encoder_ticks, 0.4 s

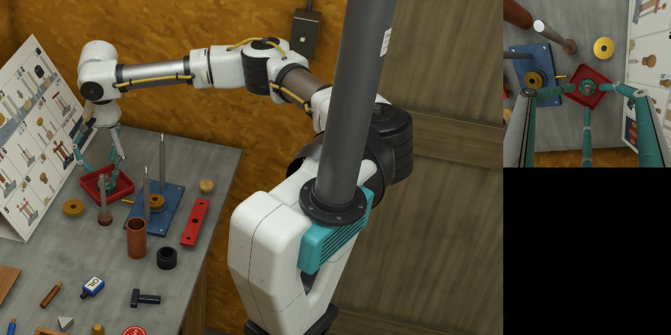R joints 75 29 -90 70 80 -78 49, 688 -202 893, 0 0 -100, 99 -11 0, 55, tips 0 -34 199, 29 17 199, -29 17 200. Torso joints 467. Base. Camera -365 636 2078, 45 -60 -66, -76 -65 8
2900,2375,1023,2843,2954,1155,2602,55,0,-34,199,29,17,199,-29,17,200,467,0,0,2048

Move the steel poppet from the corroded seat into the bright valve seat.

2897,2373,1022,2840,2950,1160,2602,53,0,-32,199,27,16,199,-27,16,200,467,0,0,2048
